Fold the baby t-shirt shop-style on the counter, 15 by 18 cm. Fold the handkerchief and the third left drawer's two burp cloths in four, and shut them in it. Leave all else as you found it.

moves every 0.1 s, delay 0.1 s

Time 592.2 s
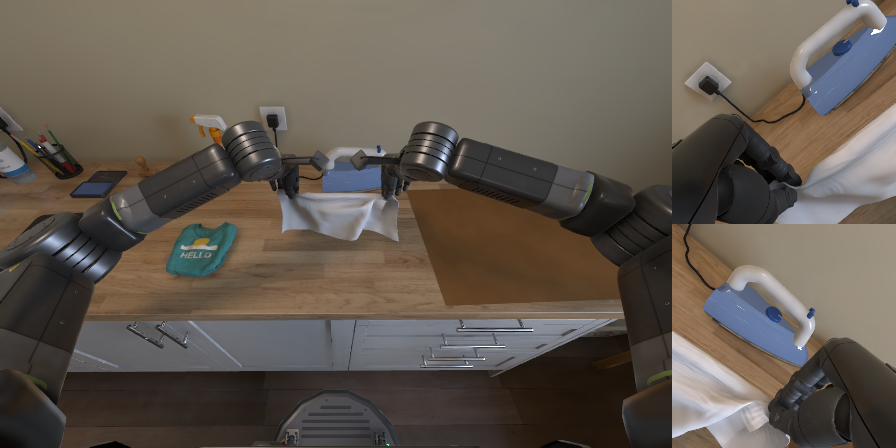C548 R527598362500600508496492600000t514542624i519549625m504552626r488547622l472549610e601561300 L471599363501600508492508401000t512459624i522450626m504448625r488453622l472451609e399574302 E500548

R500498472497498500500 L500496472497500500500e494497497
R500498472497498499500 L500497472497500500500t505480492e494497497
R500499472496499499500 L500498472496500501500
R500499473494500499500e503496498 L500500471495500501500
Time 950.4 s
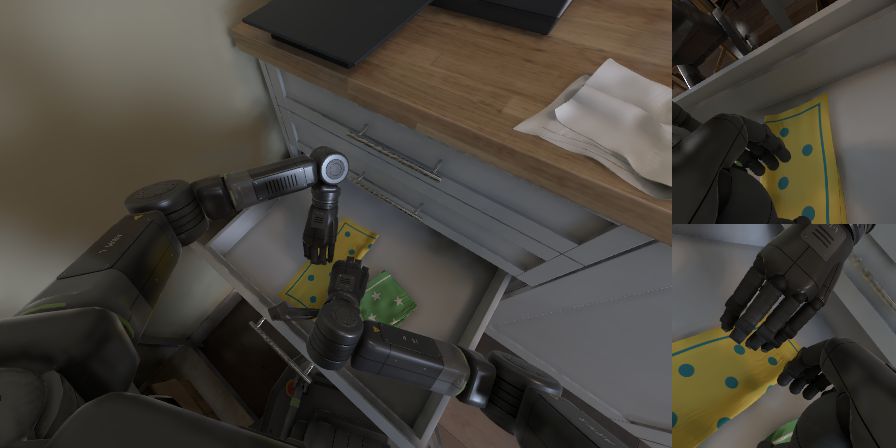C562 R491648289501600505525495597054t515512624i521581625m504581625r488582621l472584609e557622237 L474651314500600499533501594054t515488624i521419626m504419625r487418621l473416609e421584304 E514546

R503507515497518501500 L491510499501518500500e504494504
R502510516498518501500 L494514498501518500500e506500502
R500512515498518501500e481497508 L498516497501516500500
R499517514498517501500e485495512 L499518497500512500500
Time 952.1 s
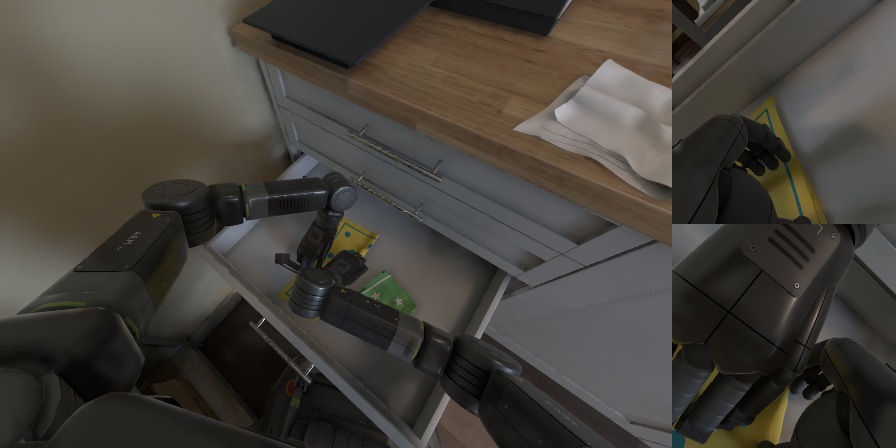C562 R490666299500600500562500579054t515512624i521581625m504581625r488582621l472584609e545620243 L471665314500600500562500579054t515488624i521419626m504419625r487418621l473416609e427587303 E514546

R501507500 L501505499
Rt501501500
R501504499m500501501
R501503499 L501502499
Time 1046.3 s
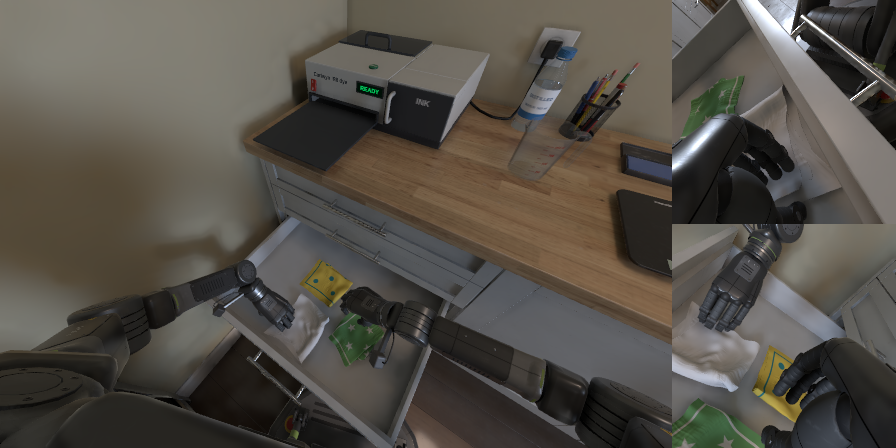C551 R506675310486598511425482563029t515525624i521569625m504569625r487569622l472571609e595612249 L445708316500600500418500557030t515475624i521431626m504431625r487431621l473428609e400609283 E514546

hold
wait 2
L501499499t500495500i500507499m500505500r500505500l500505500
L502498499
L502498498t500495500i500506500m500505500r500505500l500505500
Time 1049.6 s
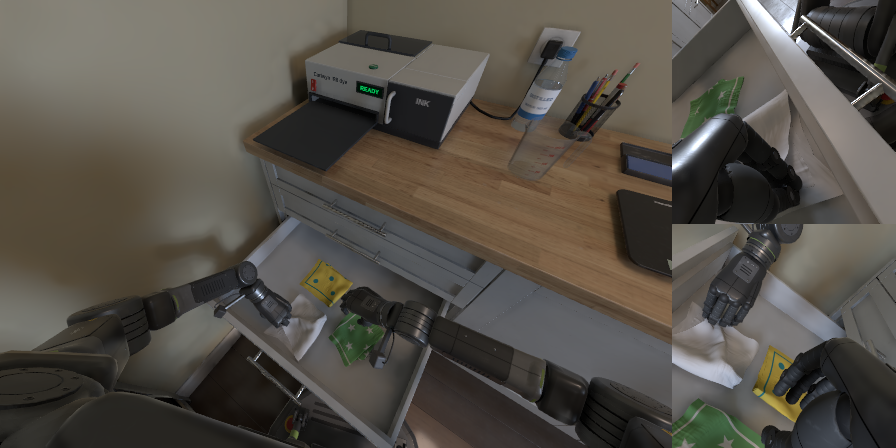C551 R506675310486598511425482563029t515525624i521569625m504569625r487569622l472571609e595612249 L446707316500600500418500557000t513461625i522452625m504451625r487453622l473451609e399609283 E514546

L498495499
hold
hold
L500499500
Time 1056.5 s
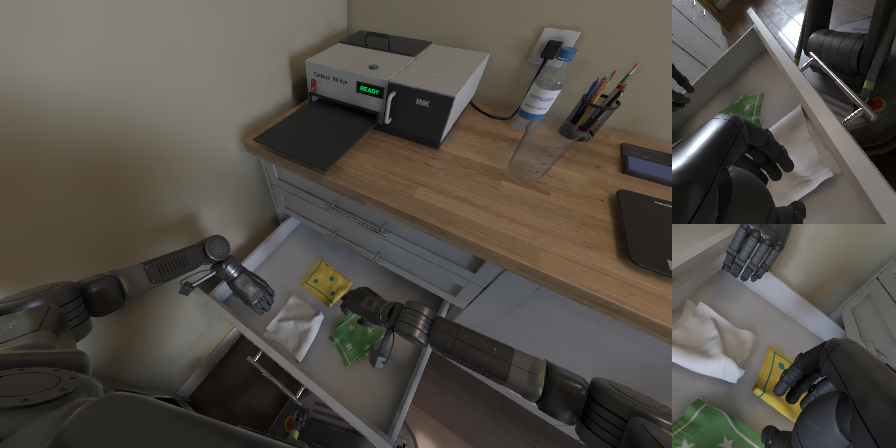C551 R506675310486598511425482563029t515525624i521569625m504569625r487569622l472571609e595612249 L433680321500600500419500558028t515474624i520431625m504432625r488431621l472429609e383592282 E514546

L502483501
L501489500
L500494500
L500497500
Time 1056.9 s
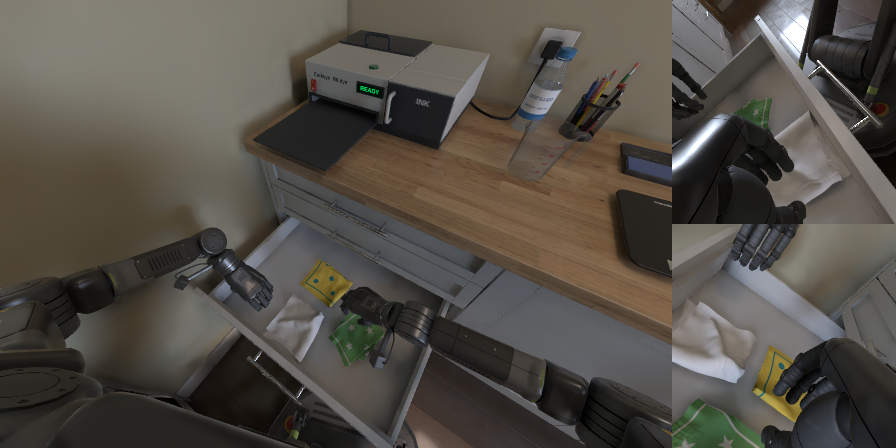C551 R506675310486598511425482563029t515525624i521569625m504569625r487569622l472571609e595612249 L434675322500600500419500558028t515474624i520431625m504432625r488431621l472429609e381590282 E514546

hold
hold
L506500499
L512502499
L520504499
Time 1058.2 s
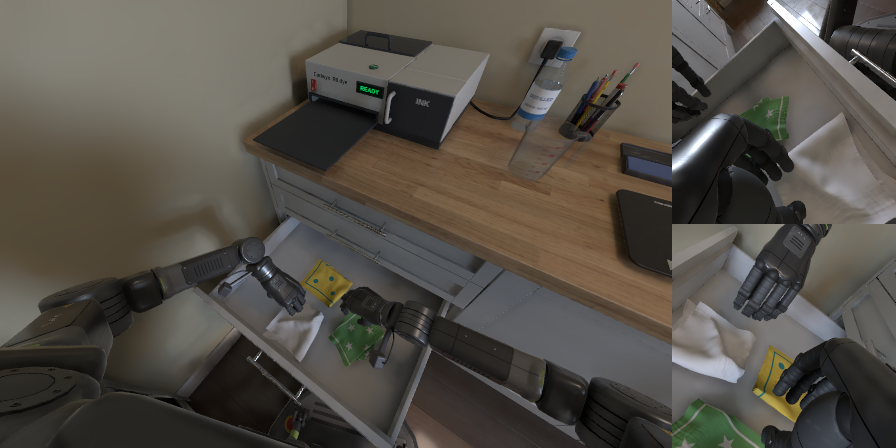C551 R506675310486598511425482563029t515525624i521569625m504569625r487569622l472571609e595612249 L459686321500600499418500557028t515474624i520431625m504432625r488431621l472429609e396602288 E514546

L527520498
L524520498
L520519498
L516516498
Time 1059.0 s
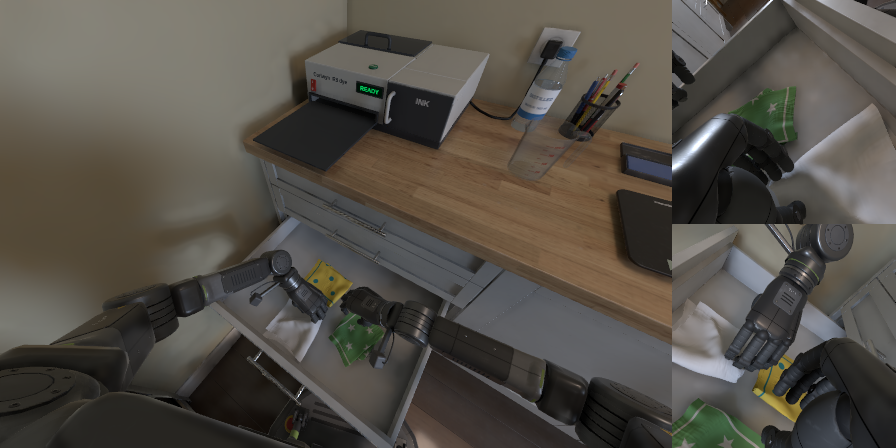C551 R506675310486598511425482563029t515525624i521569625m504569625r487569622l472571609e595612249 L472698320500600500418500557028t515474624i520431625m504432625r488431621l472429609e409610289 E514546

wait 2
L500500500
L500502500
L500503500
L500504499
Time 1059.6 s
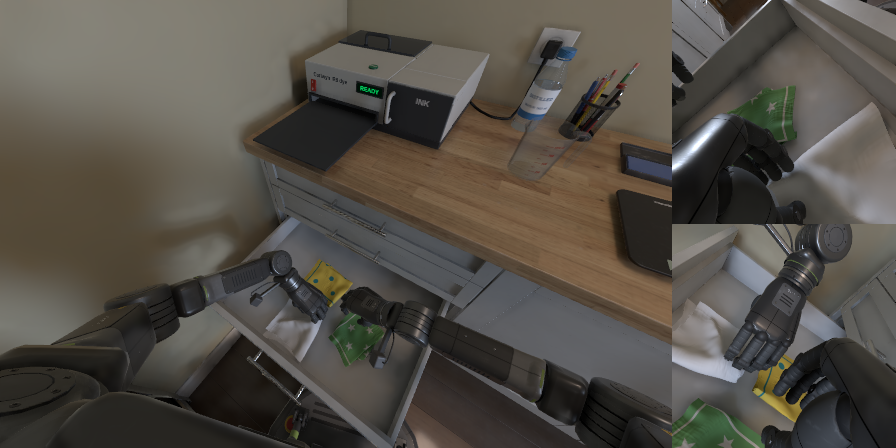C551 R506675310486598511425482563029t515525624i521569625m504569625r487569622l472571609e595612249 L471699320500600500418500557028t515474624i520431625m504432625r488431621l472429609e409611289 E514546

L500505500
L500506500
L501505500
L501505499
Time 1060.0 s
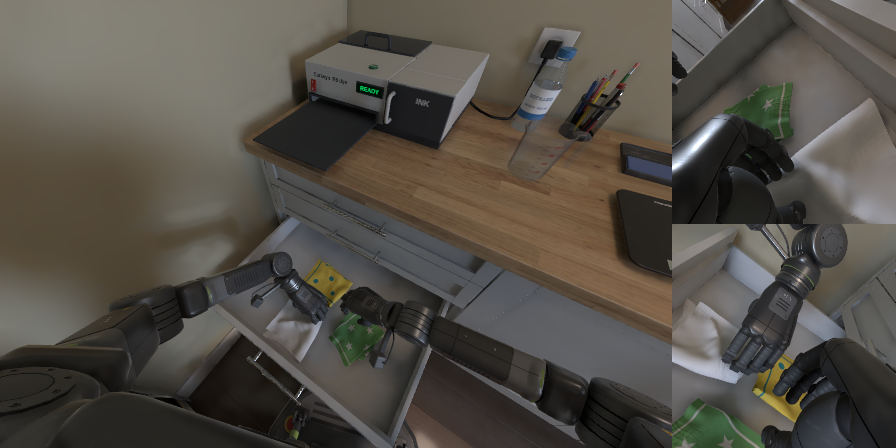C551 R506675310486598511425482563029t515525624i521569625m504569625r487569622l472571609e595612249 L471701320500600500418500557028t515474624i520431625m504432625r488431621l472429609e411612289 E514546

L501505499
L500506500
L500505500
L500505500
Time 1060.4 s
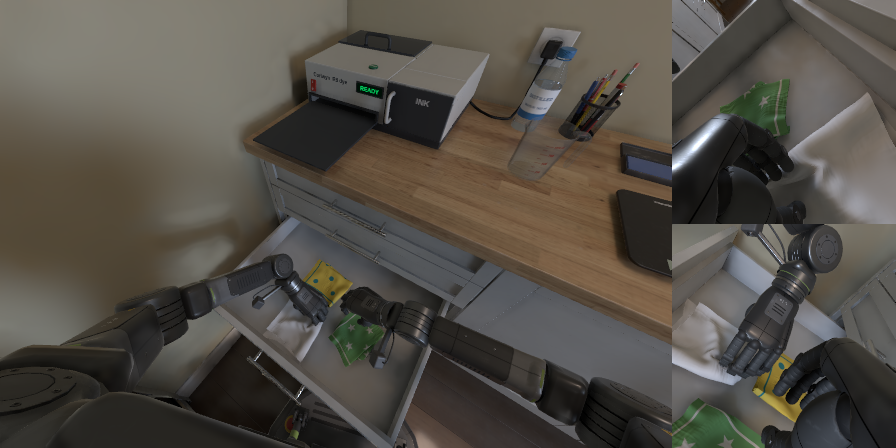C551 R506675310486598511425482563029t515525624i521569625m504569625r487569622l472571609e595612249 L471704320500600500418500557028t515474624i520431625m504432625r488431621l472429609e413613289 E514546

L500505500
L500505500
L500505500
L500506499
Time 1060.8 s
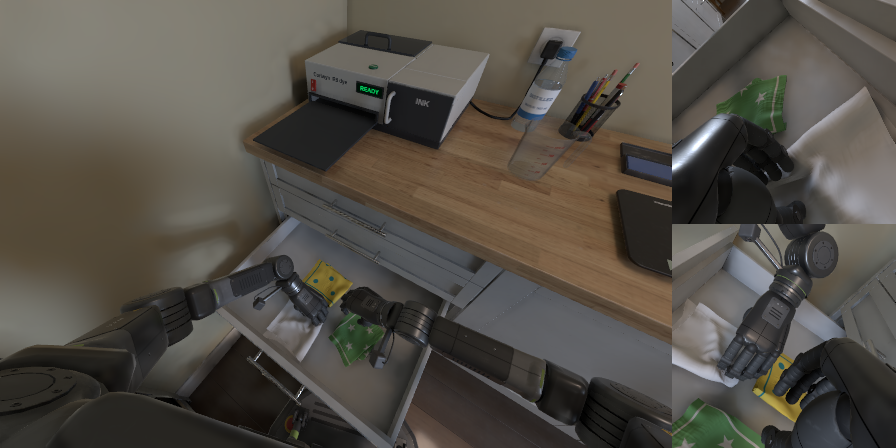C551 R506675310486598511425482563029t515525624i521569625m504569625r487569622l472571609e595612249 L472706320500600500418500557028t515474624i520431625m504432624r488431621l472429609e414614289 E514546

L500506499i501501500m500499501
L500497500
hold
L500495500
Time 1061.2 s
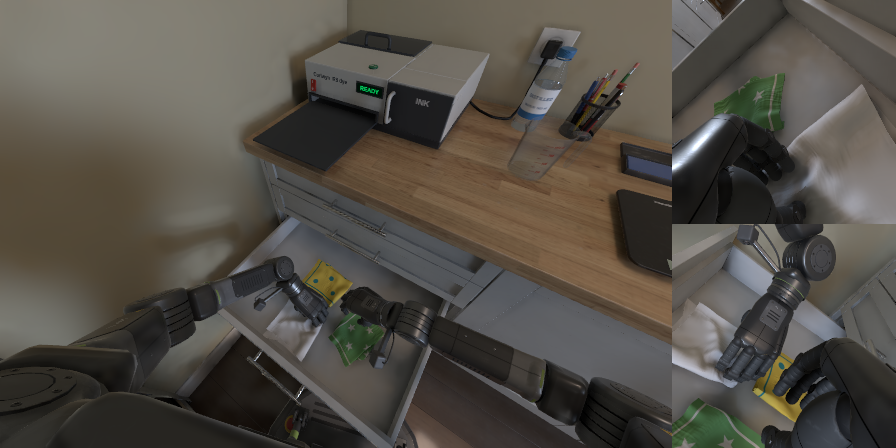C551 R506675310486598511425482563029t515525624i521569625m504569625r487569622l472571609e595612249 L472706320500600500418500557028t515474624i521432625m504431625r488431621l472429609e414614289 E514546

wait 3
L500500499
L500501499
L500502499
L500502500
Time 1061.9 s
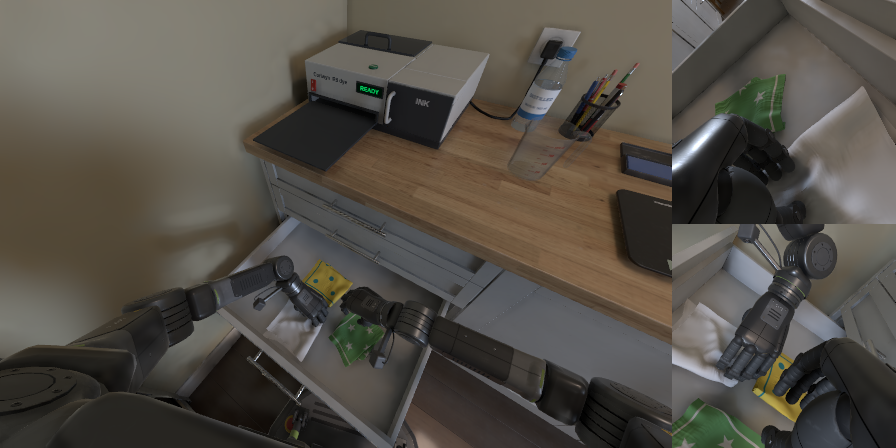C551 R506675310486598511425482563029t515525624i521569625m504569625r487569622l472571609e595612249 L471706320500600500418500557028t515474624i521432625m504431625r488431621l472429609e415614289 E514546

L500502500
L500502500
hold
L500501499
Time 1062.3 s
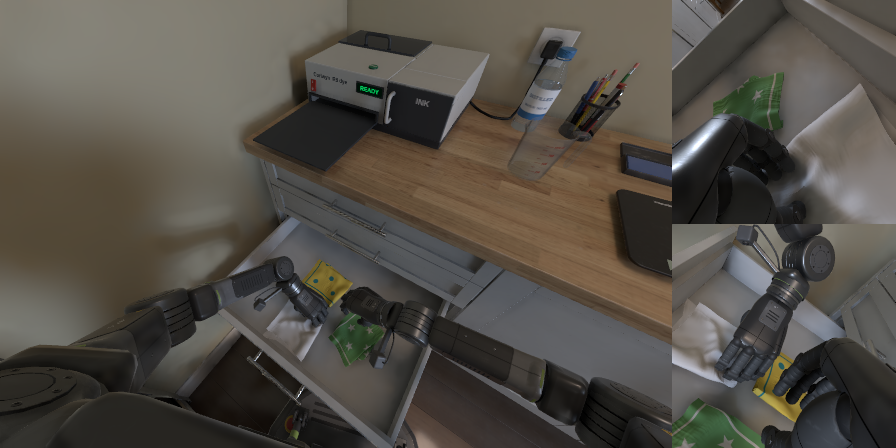C551 R506675310486598511425482563029t515525624i521569625m504569625r487569622l472571609e595612249 L471707320500600500418500557028t515474624i521432625m504431625r488431621l472429609e415614289 E514546

Lm501501500
hold
L500499500
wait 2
L500495500m499500500
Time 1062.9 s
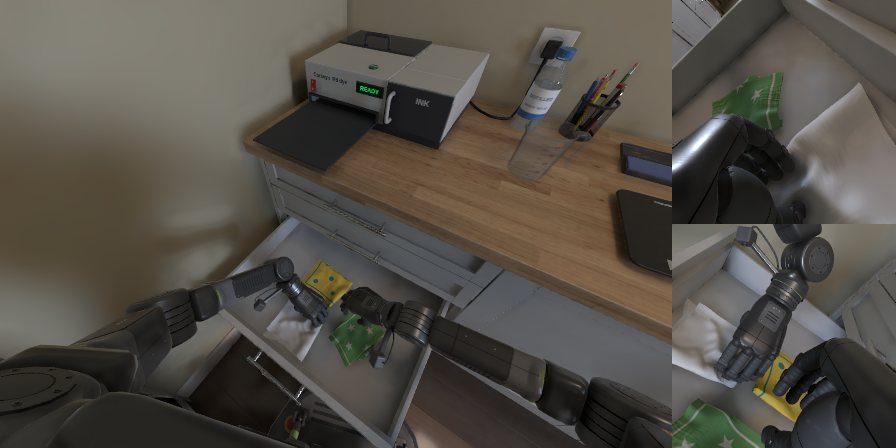C551 R506675310486598511425482563029t515525624i521569625m504569625r487569622l472571609e595612249 L471708320500600500418500557027t515474624i521432625m505432625r488431621l472429609e416614289 E514546

L501490500
L501484499
L501479499501500500500
L500475499
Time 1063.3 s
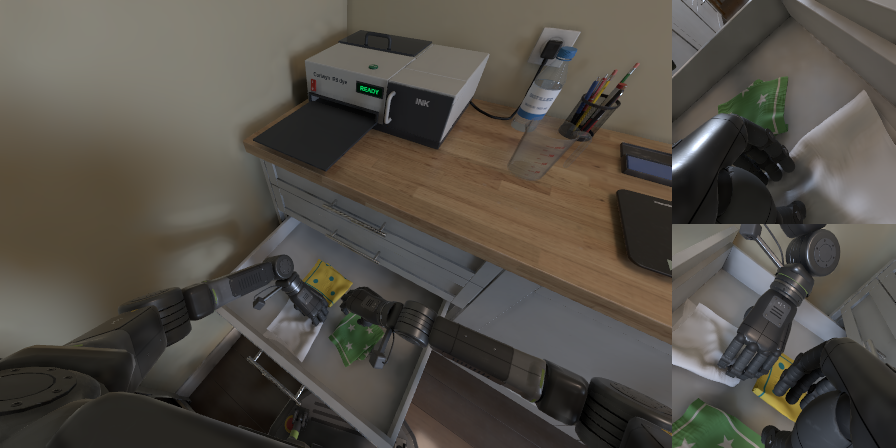C551 R506675310486598511425482563029t515525624i521569625m504569625r487569622l472571609e595612249 L471702320500600500418500557027t515474624i521432625m504432625r488431621l472429609e411612289 E514546

L500472499500499500500
L499471499500496500500
L498471499500492500500
L496472498500491500500
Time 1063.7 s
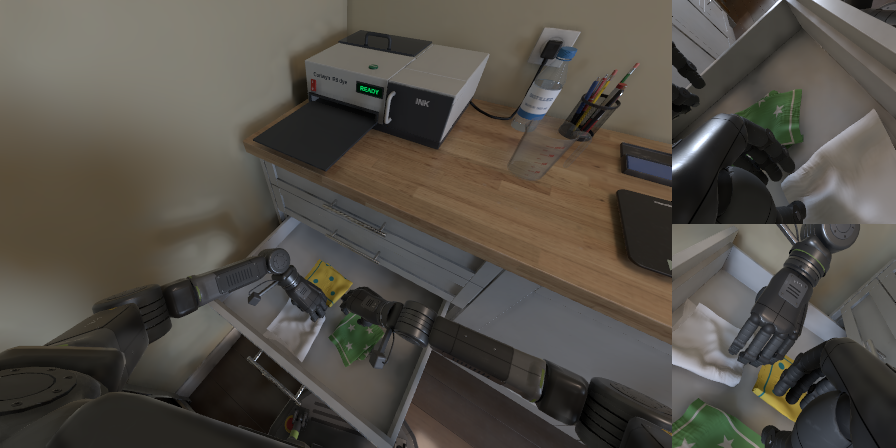C551 R506675310486598511425482563029t515525624i521569625m504569625r487569622l472571609e595612249 L471691320500600501415499553027t515474624i521432625m504432625r488431621l472429609e404608288 E514546

L494473498500490500500
L492473497500490500500
L491474497500491500500e477483495
L489474496500491500500
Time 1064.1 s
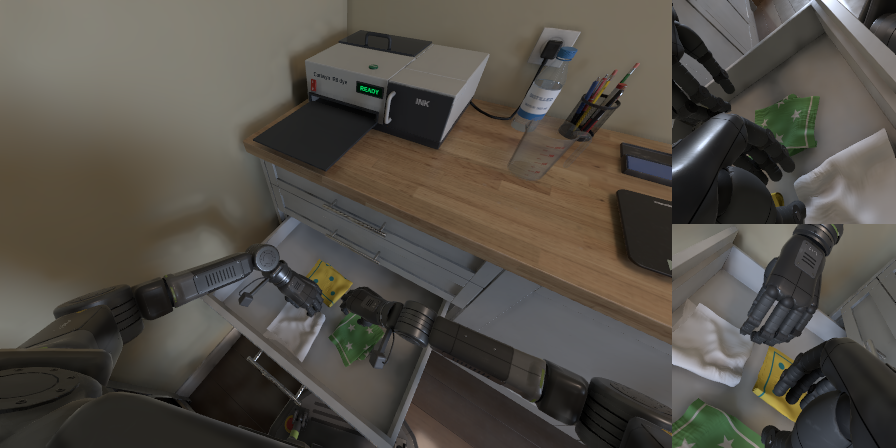C551 R506675310486598511425482563029t515525624i521569625m504569625r487569622l472571609e595612249 L469682319500600501409499542027t515474624i521432625m504432625r488431621l472429609e397605286 E514546

L488475496499491500500
L489477496499492500500
L490479496500493500500
L491484497500494500500
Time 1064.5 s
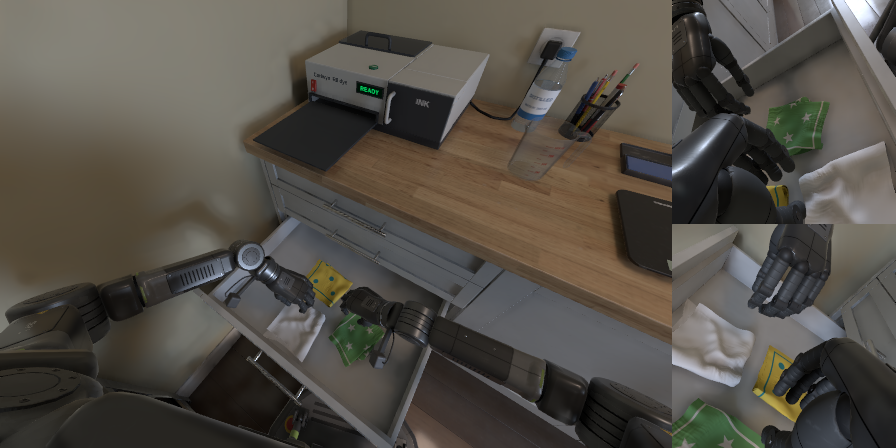C551 R506675310486598511425482563029t515525624i521569625m504569625r487569622l472571609e595612249 L464671318499600501405499530027t515474624i521432625m504432625r488431621l472429609e386596283 E514546

L493489497500496500500
L497494498
L500497499500499500500
L501498500
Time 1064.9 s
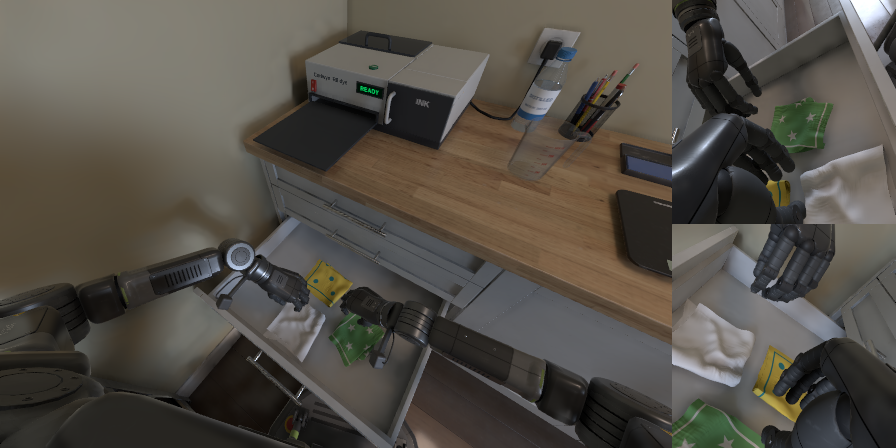C551 R506675310486598511425482563029t515525624i521569625m504569625r487569622l472571609e595612250 L462669317500600500404499527027t515474624i521432625m504432625r488431621l472429609e383594281 E514546

hold
hold
B500497498
B498490491
B495479481
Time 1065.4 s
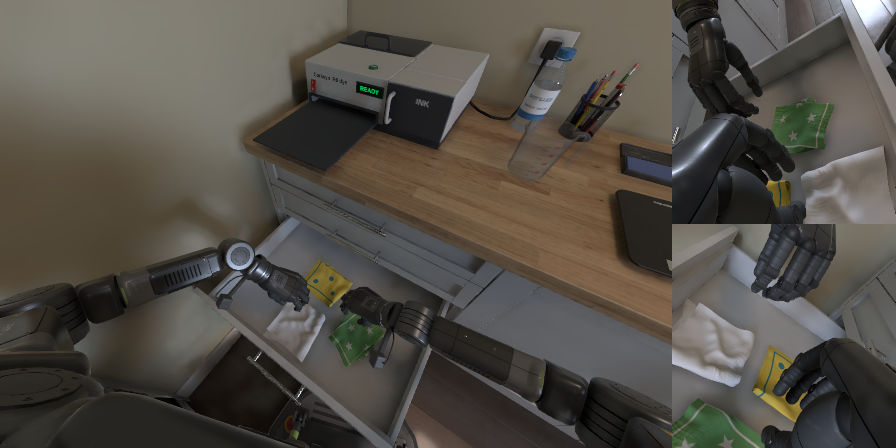C551 R506675310486598511425482563029t515525624i521569625m504569625r487569622l472571609e597612248 L462669317500600500404500526027t515474624i521432625m504432625r488431621l472429609e385594281 E514546

B493467471
B491457464
B489449457
B487443451
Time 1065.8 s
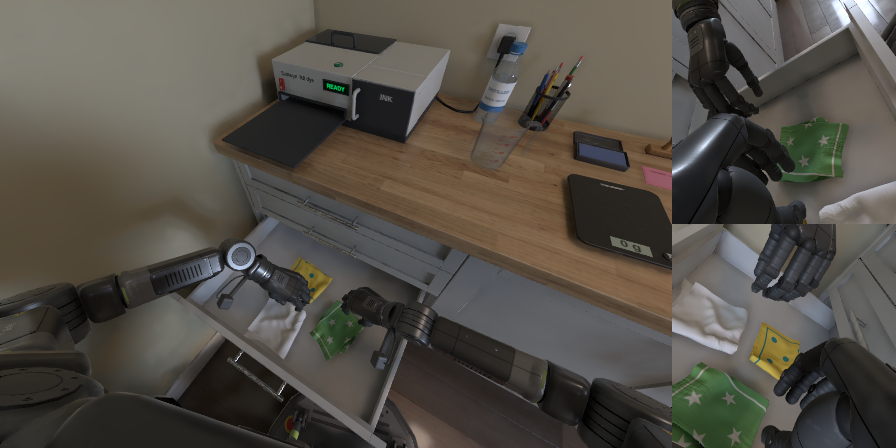C551 R507675310486598511425482563029t515525624i521569625m504569625r487569622l472571609e599612246 L463669317500600500404500526027t515474624i521432625m504432625r488431621l472429609e388594282 E514546

B485438447
B484436445
B485437445
B485438446
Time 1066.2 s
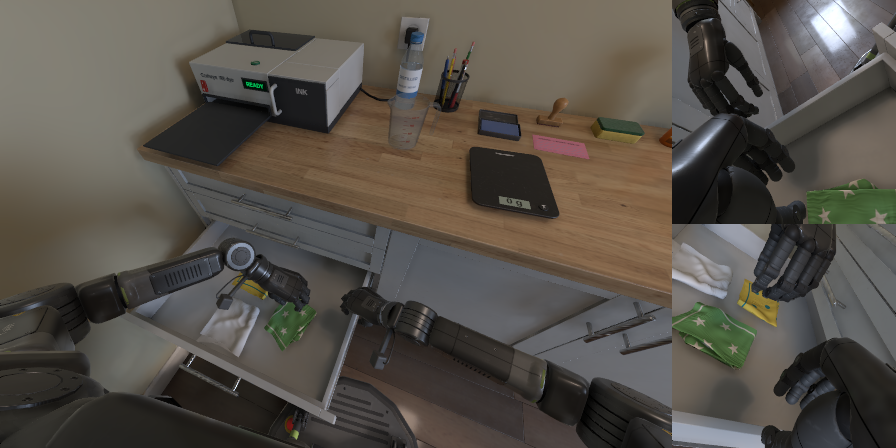C551 R506675310486598511425482563029t515525624i521569625m504569625r487569622l472571609e599612245 L462668317499600500404499526027t515474624i521432625m504432625r488431621l472429609e388594282 E514546

B486443450
B488449455
B490457462
B493466470
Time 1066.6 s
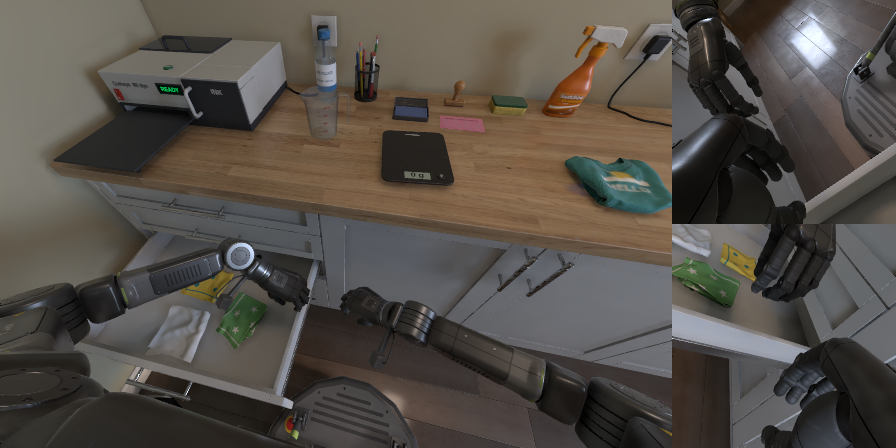C551 R505675311485598511425482563029t515525624i521569625m504569625r487569622l472571609e596612248 L461668317499600500404499526027t515474624i521432625m504432625r488431621l472429609e385594282 E514546

B495476479
B497487489
hold
hold
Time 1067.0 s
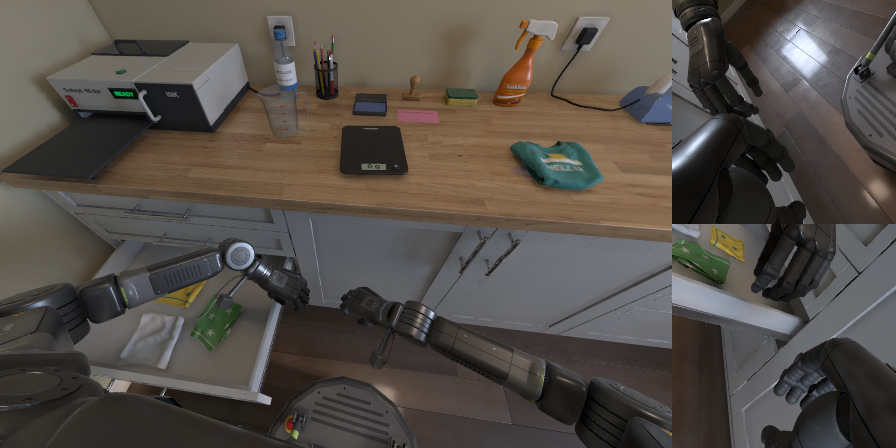C551 R505675311485598511425482563029t515525624i521569625m504569625r487569622l472571609e594612250 L461668317499600500404499526027t515474624i521432625m504432625r488431621l472429609e382594282 E514546

hold
hold
L502499499
hold
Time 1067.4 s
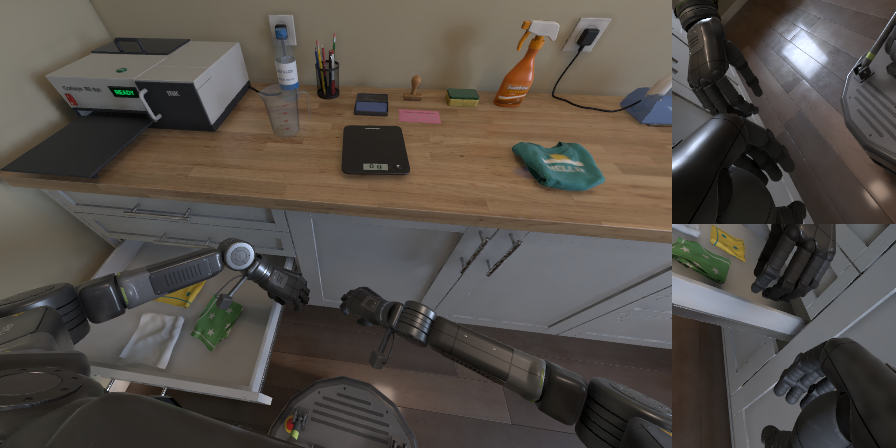C551 R506675310486598511425482563029t515525624i521569625m504569625r487569622l472571609e596612249 L462669317500600500404500526027t515474624i521432625m504432625r488431621l472429609e384594281 E514546

hold
hold
hold
Le502507494
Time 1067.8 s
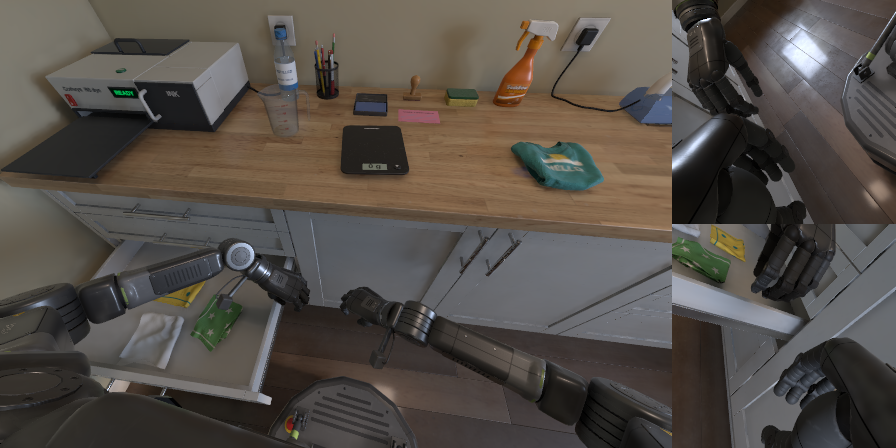C551 R506675310486598511425482563029t515525624i521569625m504569625r487569622l472571609e595612249 L462669317500600500404500526027t515474624i521432625m504432625r488431621l472429609e383594281 E514546

Le504514489
L501499499e506519485
Le507520485
Le509520484
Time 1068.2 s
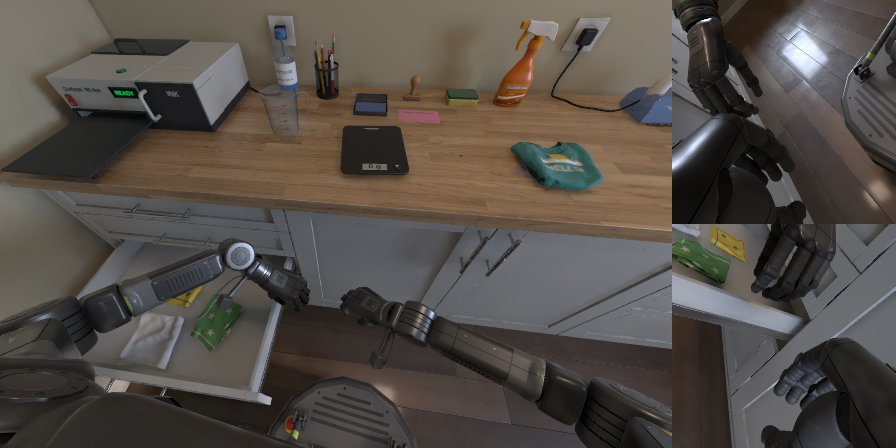C551 R506675310486598511425482563029t515525624i521569625m504569625r487569622l472571609e595612250 L462669317500600500404500526027t515474624i521432625m504432625r488431621l472429609e385600276 E514546

Le511521483
Le513521483
R501499499t500497500i500504500m500504500r500504500l500504500 L500500499t500504500i500496500m500496500r500497500l500496500e512519484
R503497498t500491500i500509500m500509500r500509500l500509500 L495499498500498500500t500509500i500490500m500490500r500491500l500491500e503510486
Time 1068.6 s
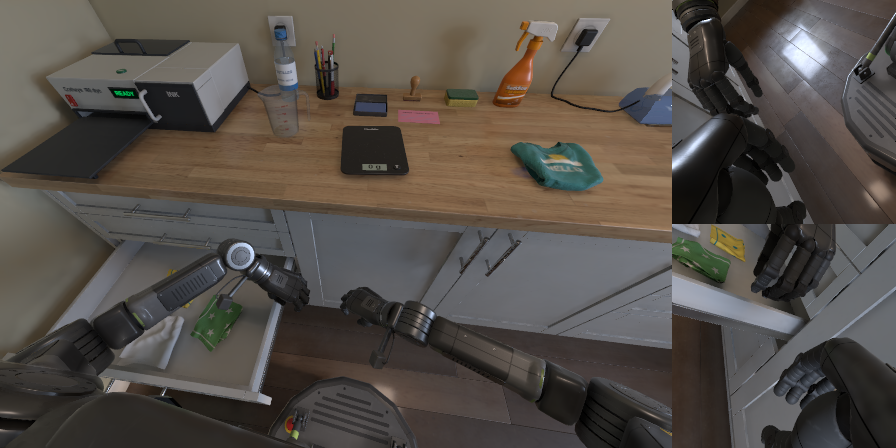C551 R506675311486598511425482563030t515524624i521569625m504570625r487570622l472572609e595612250 L462669317500600500404500526029t515475624i521431625m504431625r488430621l472428609e390608270 E514546

R506495497500501500500t500486500i500514500m500514500r500514500l500514500 L490497496500495500500t500514500i500486500m500485500r500486500l501488500
R509493496500502500500t500483500i500516500m500516500r500516500l500515500 L483496494501492499500t500517500i499483500m500483500r500484500l501487500
R512491494500503500500t500482500i500517500m500517500r500517500l500515498 L479495492501490498500t500518500i499483500m500483500r500483500l501487499
R514489493500503500500t500482500i500517500m500517500r500516500l500513496 L475495490501488498500t500518500i500483500m500483500r500482500l500487497
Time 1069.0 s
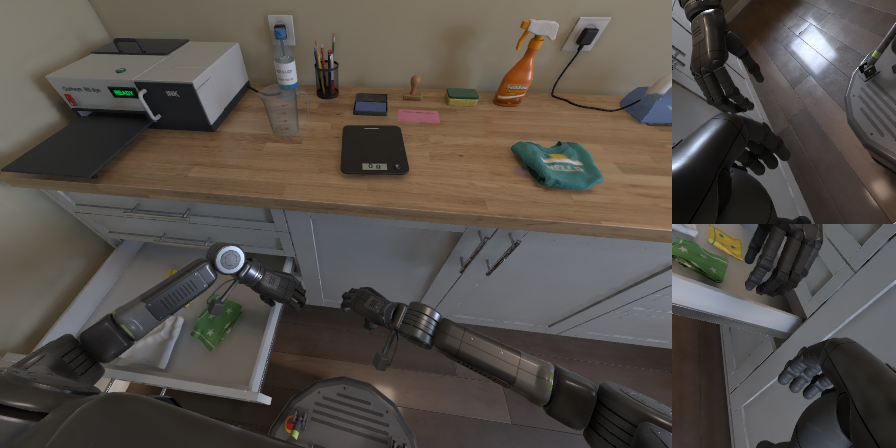C551 R509672309486598511426482565067t515506625i521588625m504588625r487589622l472591609e598611247 L455668315501600501401501517067t515494624i521412625m504412626r487412622l473411609e385606263 E514546

R515488493500503500500t500482499i500514500m500518500r500514500l500513494 L473495489500487498500t500518499i500487500m500483500r500482500l499487495
R516488492500503500500i500509499r500510500 L472495488500486498500i500491500m500488500l499490495
R516488492500504500500i500506499r500508500l500506497 L473496487501486498500t500507499i500493499r500494500l499492496
R515487493500504500500 L473496487501487498500
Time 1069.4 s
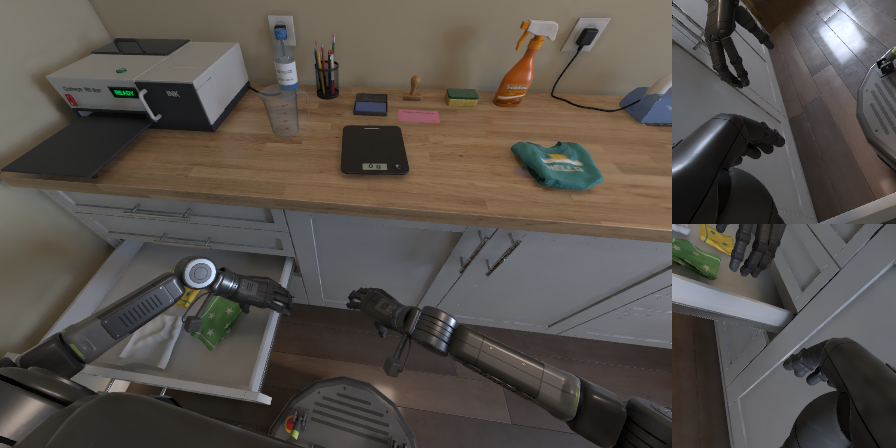C551 R515668306487598512429482569096t515489623i521602626m504606625r487604622l472604603e603610242 L444666310504600502400504498096t515512623i521396625m503395626r487394622l472399604e375597252 E514546

R515488493500503500500 L474496486501487498500
R516488493500503500500 L475496486500487498500
R516488493500503500500 L475497486500486498500
R516488493500504499500 L475497486501486498500
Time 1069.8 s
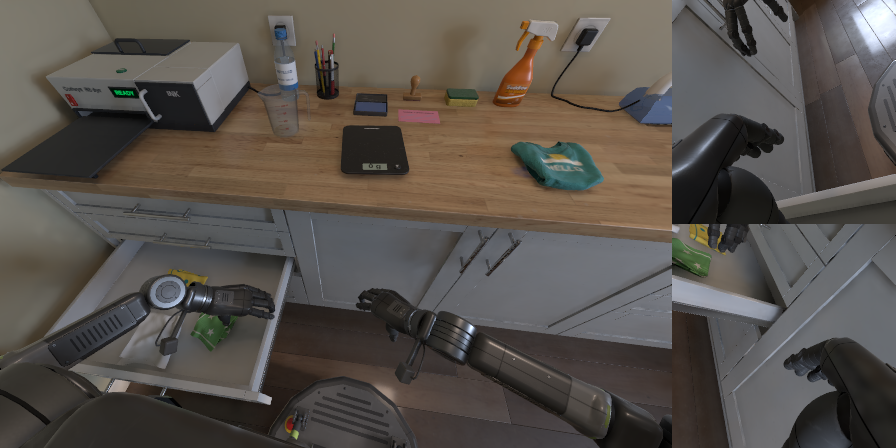C551 R521663303487598513433482572096t515488623i521604625m504606625r487607622l472604603e608607237 L434664305507600504402508479096t515513623i521395624m503394626r487393622l472396602e370588241 E514546

R516488493500504500500 L476497485501486498500e500491461
R515488492500503500500 L477498484500487498500e506498458
R516488493500503500500 L478498484500487498500e509499458
R516488493500503500500 L478498484500486498500
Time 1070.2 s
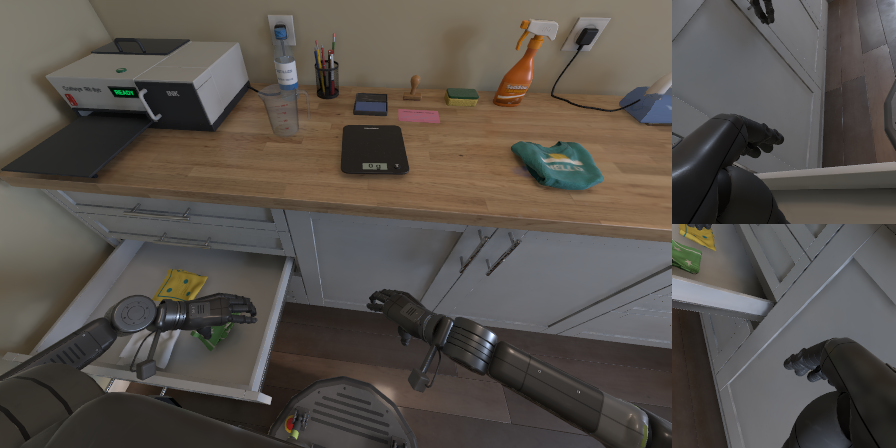C551 R527658300488598513436482575096t515488623i521604625m504606625r487607622l472604603e613604232 L424663299510599507409511461096t515513623i521395624m503394626r487393622l472396602e371585225 E514546

R516488493500503500500 L479498484500486498500
R515488494500504500500 L479499484500487498500
R515488494500504500500 L480499483501487498500e519501461
R514490494499503500500 L481499483501486498500e526507460
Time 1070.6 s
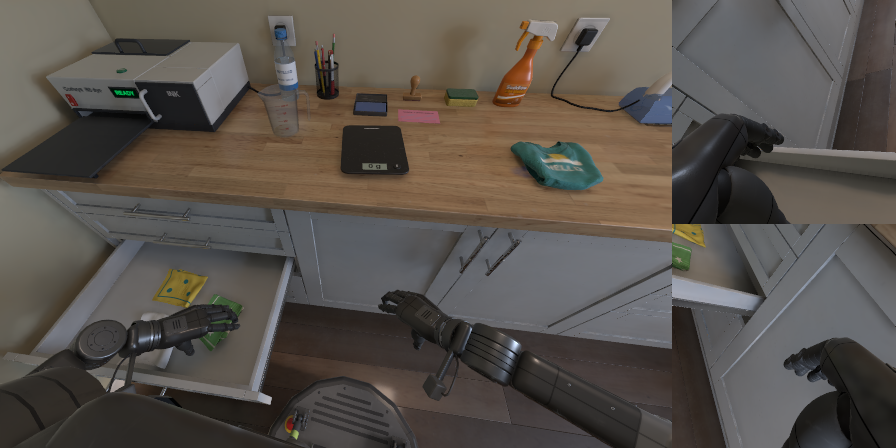C551 R532654298489598514440482578096t515488623i521604625m504606625r487607622l472604603e616601228 L417663293511599509417514447096t515513623i521395624m503394626r487393622l472396602e375584214 E514546

R514491495500502499500 L481499482500486498500e530508459
R510492496500502500500 L482499482500487498500e527504466
R507495497 L483500481501487498500
R504497499 L483500480503487498500
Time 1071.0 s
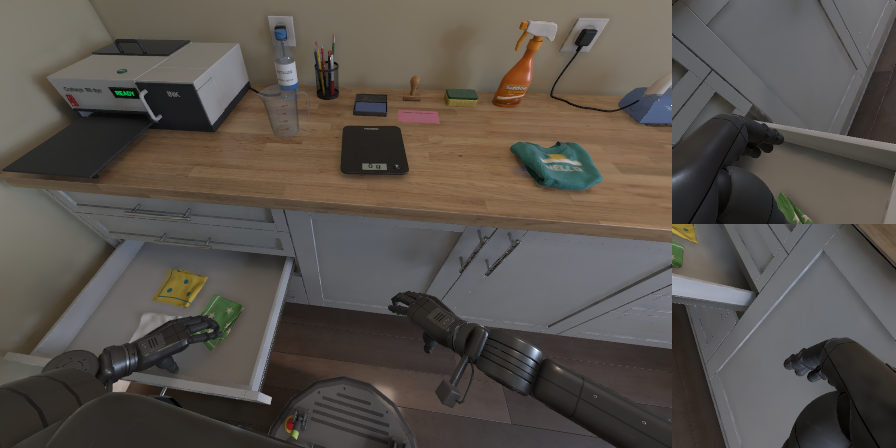C551 R537650296490598514442482580096t515488623i521604625m504606625r487607622l472604603e620596224 L408663285513598513431518430096t515513623i521395624m503394626r487393622l472396602e388586196 E514546

L483500478504487498500
L483501476504487498500
L483501474504487498500
L482501473504487498500
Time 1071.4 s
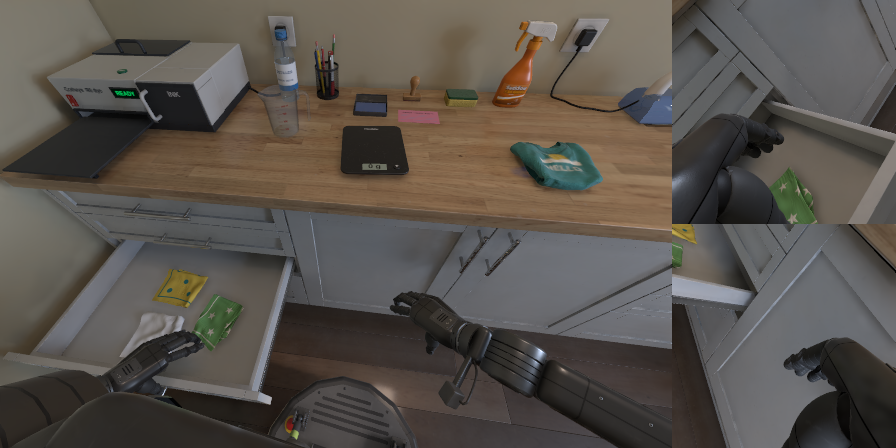C551 R538650296490598514442482580096t515488623i521604625m504606625r487607622l472604603e620596224 L401663276513597521445524420096t515513623i521395624m503394626r487393622l472396602e400587185 E514546

L483501471505487498500
L483502472505487498500
L485502472504487498500e531501486
L485502473504487498500e528501489
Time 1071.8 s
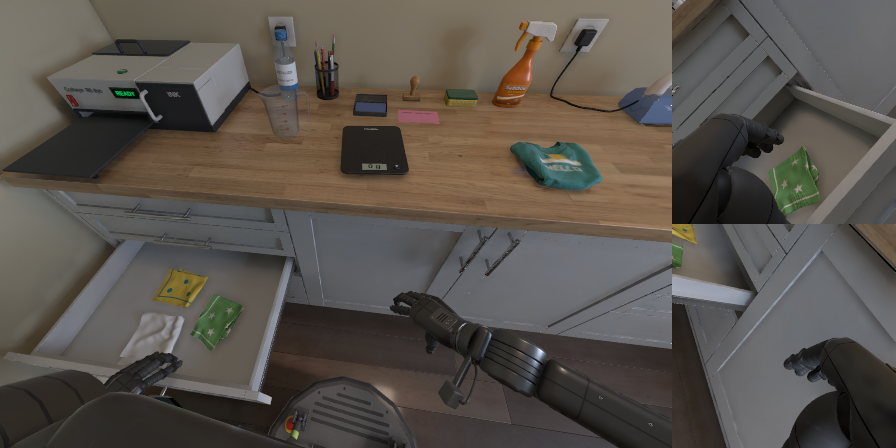C551 R538650296490598514442482580096t515488623i521604625m504606625r487607622l472604603e620596224 L394664265511595530461532413096t515513623i521395624m503394626r487393622l472396602e414587177 E514546

L486503474504487498500e528502491
L489503478505487498500e526504494
L491504480505488498500e521502495
R500500501 L493504484504488498500e517499495
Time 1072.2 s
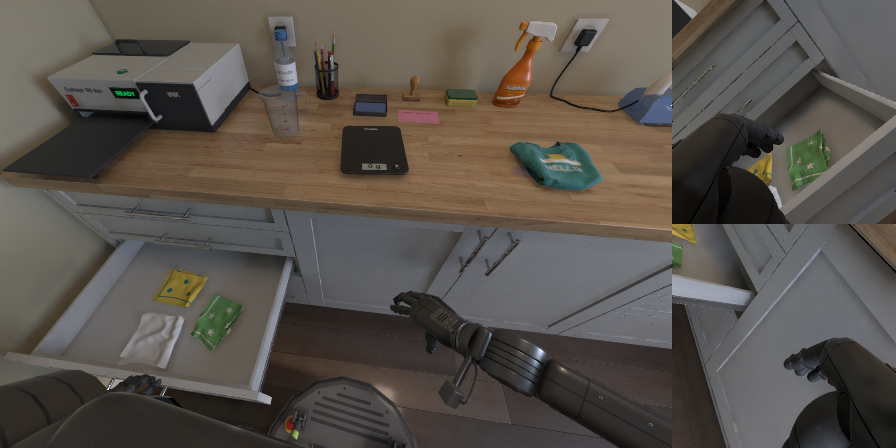C551 R538650296490598514442482580096t515488623i521604625m504606625r487607622l472604603e620596224 L389665255508592538478539410096t515513623i521395624m503394626r487393622l472396602e424588174 E514546

L495507487504488498500e513500497
L497516490505490498500e506504501
L499526492506493499500e500511506
L499533495505496500500e494517511
